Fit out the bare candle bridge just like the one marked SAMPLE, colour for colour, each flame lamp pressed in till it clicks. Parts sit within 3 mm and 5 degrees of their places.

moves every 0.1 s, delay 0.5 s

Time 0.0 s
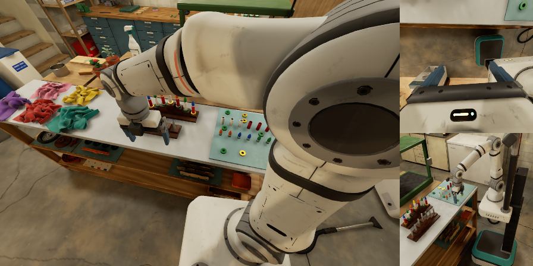C552 R459607323500600500599500489110e529516270

hold
B499500503
B498500509
B496500520
B494500533
B493500546
R499500499 B491500557
B489500568
B488500579
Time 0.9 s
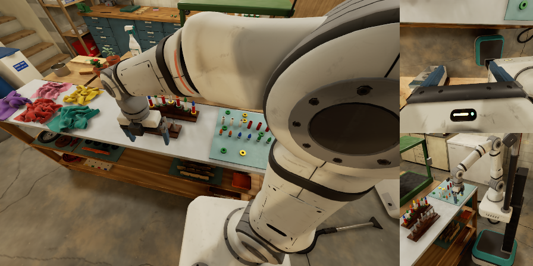C552 R459607323500600500599500489110e529516270

B488500591
R499500500 B487499601
R499500499 B484498607
B484499613
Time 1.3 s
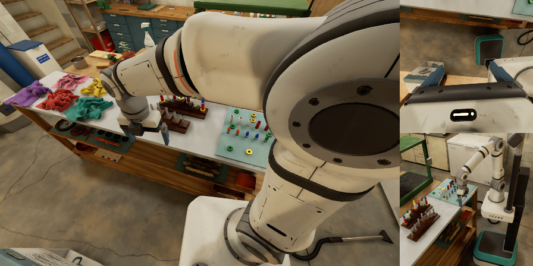C552 R459607322500600500599500489110e529516270

R499500499500499500500 B485500619
B483497620
B481495620
B485498617
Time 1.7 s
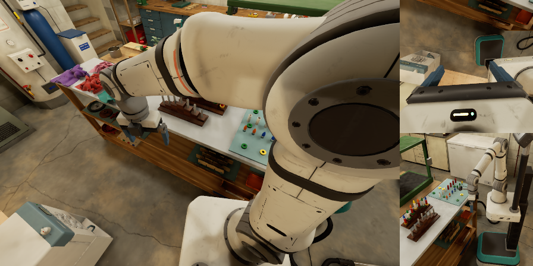C552 R459607322500600500599500489110e529516270

B487500615
B481492596
R508495493 B482493587
B485499577
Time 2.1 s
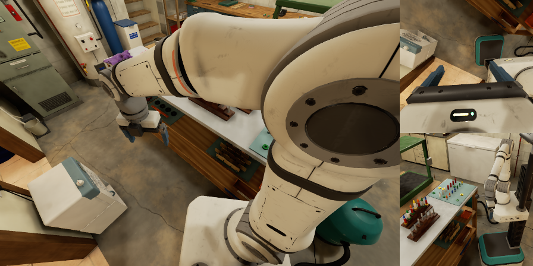C552 R459607322500600500599500490110e528516271

B486496572
B486492559
B491495553
R498502504500501500500 B493495548
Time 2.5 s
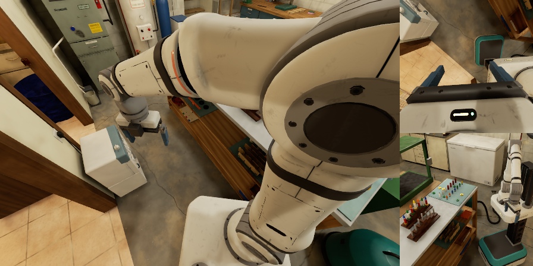C552 R458606323500600501599501490110e526516273

B494492534
R505497497 B497493524
B501493515
B505493514
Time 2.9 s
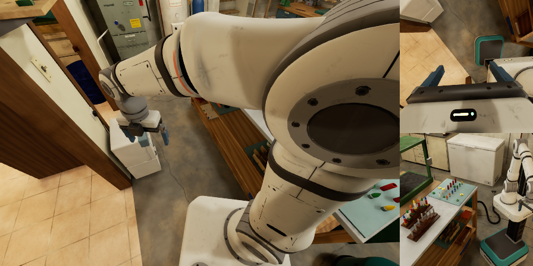C552 R458606323500600501599500490110e527516271

B512493522
B521493539
B530494561
B537496584
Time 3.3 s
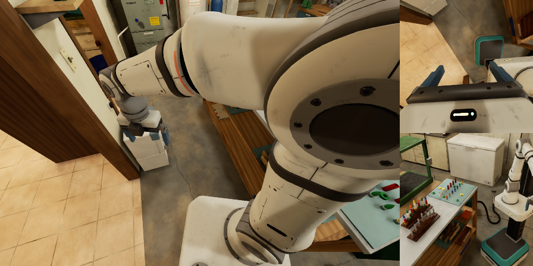C552 R459607323500600501599500489110e529516270

R499500499 B543497603
B549500618
R498501501 B552502626
B550501626
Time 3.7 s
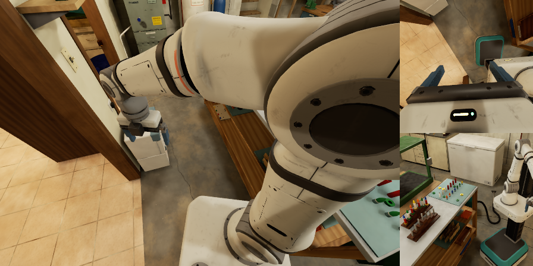C552 R459607323500600501599500489110e529516270

R502498496500499500500 B548503627
B550508610
B540505586
R502502503 B526499566
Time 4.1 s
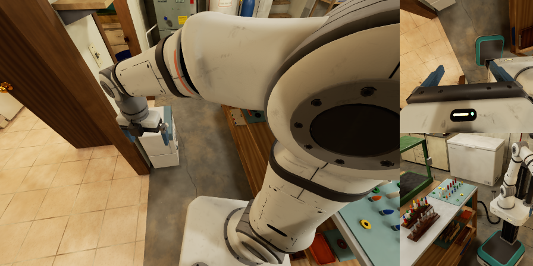C552 R459607322501600500599500489110e530516269

R507494491 B515502552
R499499499 B505506524
R496504506499501500500 B499505512
R503498498 B500506501
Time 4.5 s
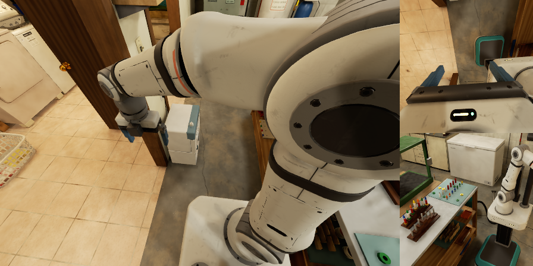C553 R460608321501600499599499489110e531516267

B501506491
B502506479
R499501502 B504506465
R502500500 B505506453
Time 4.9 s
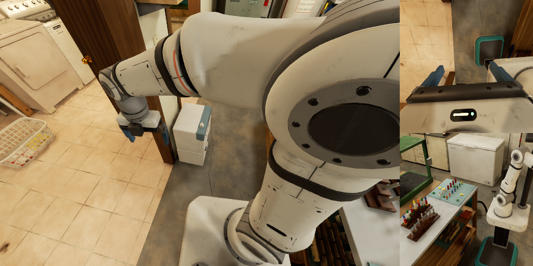C552 R459608322501600500599499489110e529516269

R501500501 B505505443
B506505434
B508505425
R501500501 B509505417
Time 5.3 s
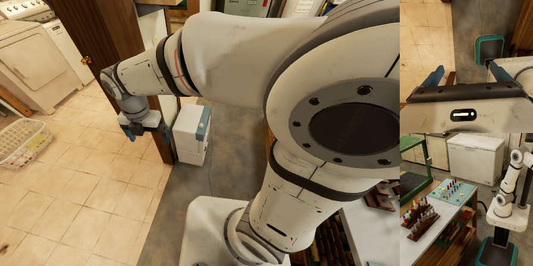C552 R459607323500600500599500489110e529516270

B510505409
R501500500500501500500 B510505401
B511505394
R501500501 B511505387
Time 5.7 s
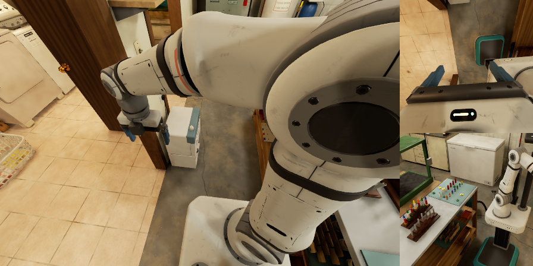C552 R459607323500600500599500489110e529516270

B511506384
B511504381
B514502377
B512503374
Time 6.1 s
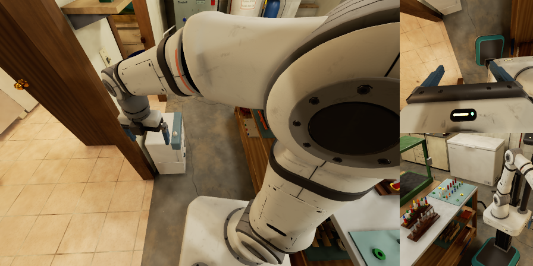C552 R460607323500600500599500488110e529516270

B509506373
B512500381
B514497384
B511501384
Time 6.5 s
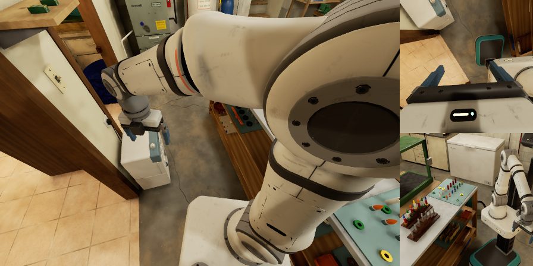C552 R460607323500600500599500488110e529516270

B512500384
B515494397
B512496397
B509499396
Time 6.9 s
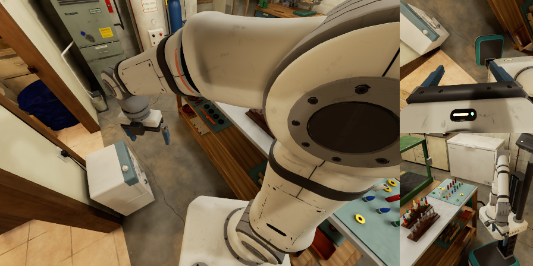C553 R459607323500600500599500488110e527516268

B513492409
B514490416
B511494421
R492501494 B511493422
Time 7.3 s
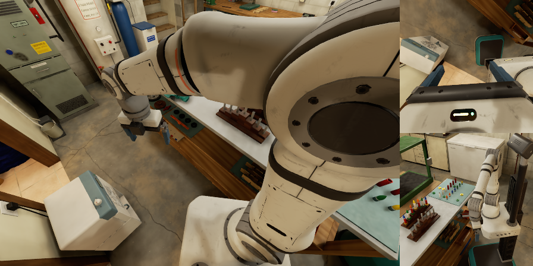C553 R459607323499600499599501488110e526516268

B513488439
R509499506 B508492449
B505493449
R493501495501499499500 B505489458
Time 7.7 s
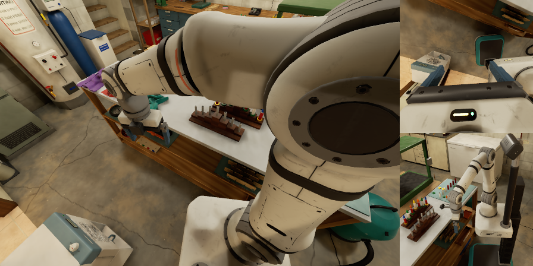C552 R459607323500600500599500488110e528516270

R505499503 B503489461
B501490463
B500489468
B500488476
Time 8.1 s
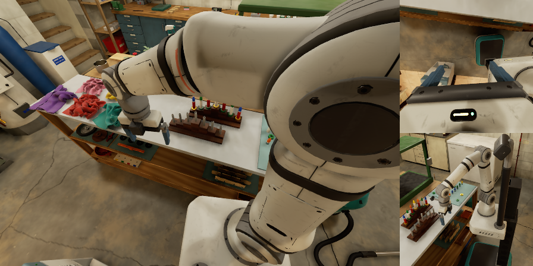C552 R460607323500600500599500488110e531516271

B499488480
hold
R498500498
hold
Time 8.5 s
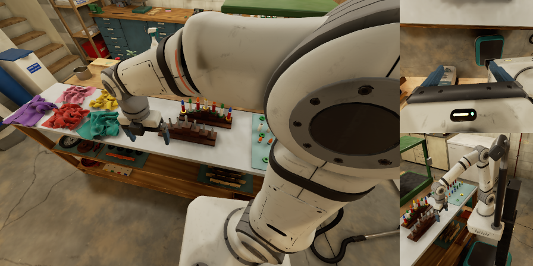C552 R460607323500600501599500489110e530516270

hold
hold
hold
hold
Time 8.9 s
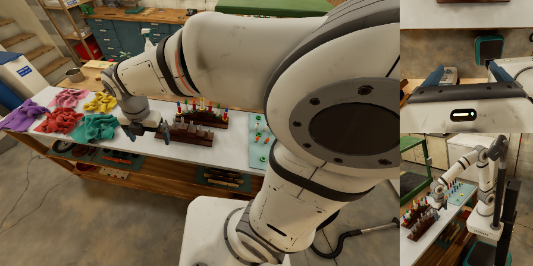C552 R459607323500600501599500489110e529516270

R504501510500497500460 B500500500
R509502520500493500460
R524506527500491500460
R538509527500490500460
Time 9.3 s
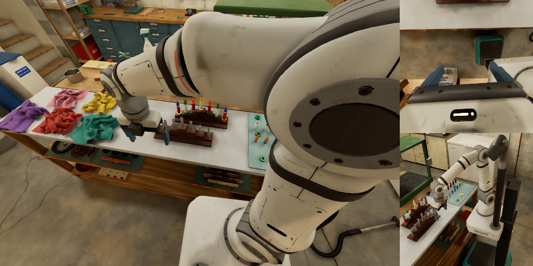C552 R459607323500600500599500489110e529516270

R548511522500489500460
R552512517500489500465
R554513513501489500500
R555513511501489499500
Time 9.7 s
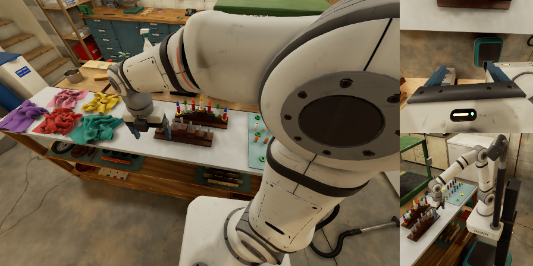C552 R464608330500600500600500497090e529516271

R555514509500489499500
R555514507500490499500
R555514506501490499500
R555514504501489499500
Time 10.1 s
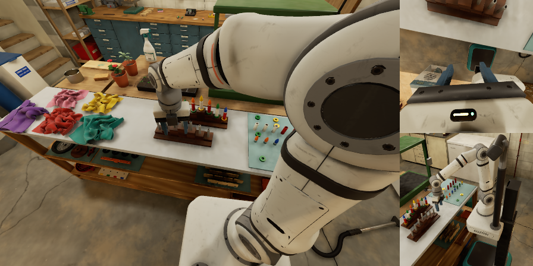C552 R485613338499600500599501513054e536515270

R555515503500489499500
R555515503500489499500
R555515503500489499500
R555516501500489499500
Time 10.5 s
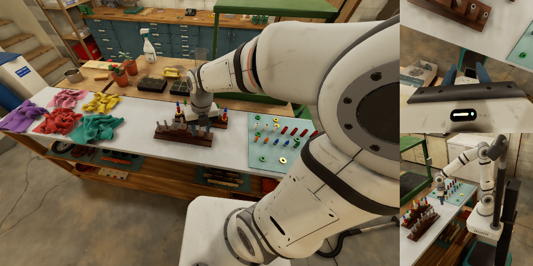C552 R509619341500600500596500528046e540515267

R555516501500489499500
R555516500501489499500
R555516500501489499500
R555517498500489499500
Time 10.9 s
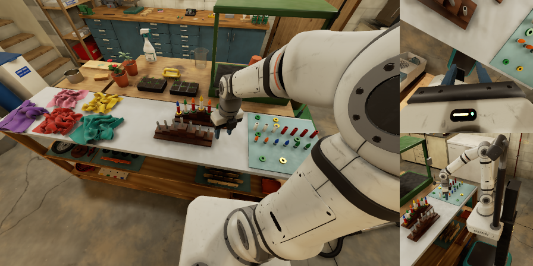C552 R532626343499600500590501544046e542515267

R555517498500489499500
R555517498500489499500
R554517498500489498500
R554518498500489498500
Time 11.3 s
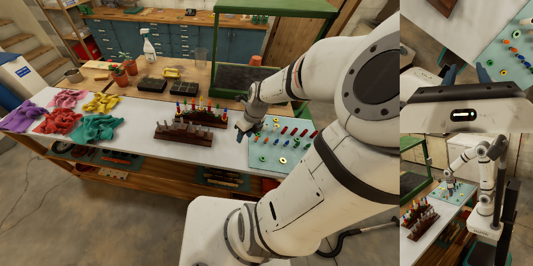C552 R555633343499600501582500558046e545515271

R554519497500489499500
R554519496500489499500
R550519495500490499500
R544519496500490499500
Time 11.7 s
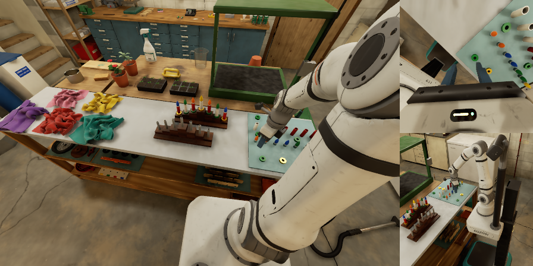C552 R578640342499600500571500570046e552517280

R533516497500491499500
R520512498500493499500
R509506499500496499500
hold
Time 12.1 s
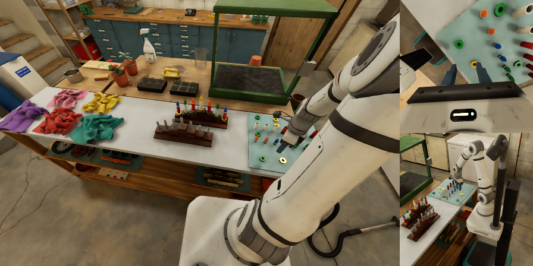C552 R601648341499600500559500581046e564521289

hold
hold
hold
hold
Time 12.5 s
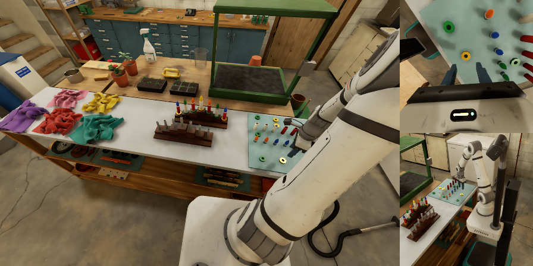C552 R610653340500600500550500586046e571524293

hold
R498510499
R497522498
R498533498
R500537500
R500531500
R500521500
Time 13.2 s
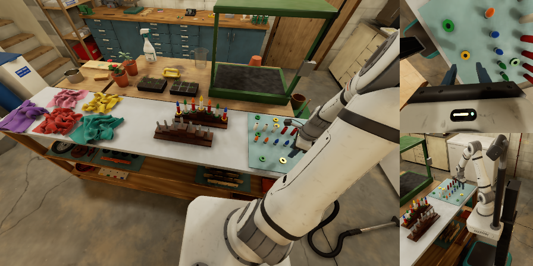C552 R611654340500600500550500586046e572525294

R500510499
hold
R500500500
hold
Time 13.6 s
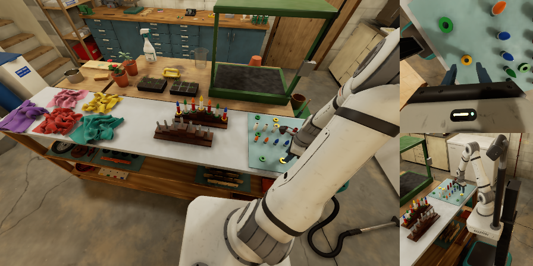C552 R610668339500600500550500586046e578531302

hold
hold
hold
R500503500
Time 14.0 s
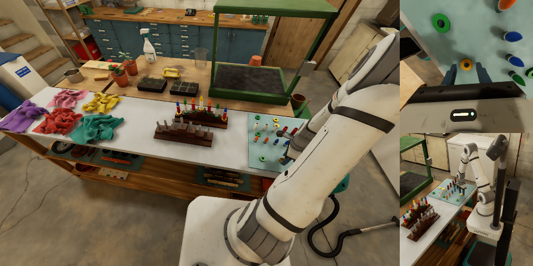C552 R610672339500600500550500586046e580532303

R500507500
R500509500
R500508500
R500504500500499500500
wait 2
R500500500500500500460
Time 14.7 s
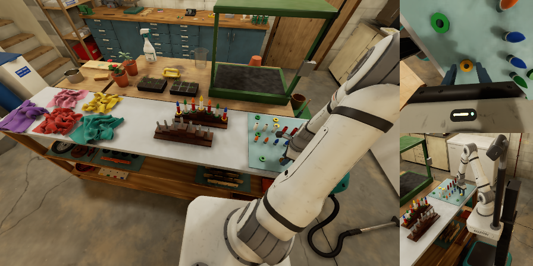C552 R610674339500600500550500586046e581534305

R500500500500500500460
R500500500500500500460
R500500500500500500460
R500500500500500500466
hold
